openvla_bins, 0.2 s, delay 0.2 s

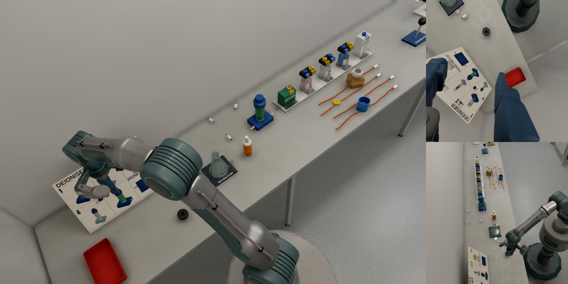R -345 165 1105, 15 60 79, -22 79 -57, 85. Base. Camera 1358, -15 -60 -79

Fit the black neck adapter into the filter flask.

146 143 155 129 127 128 215 128 128 128
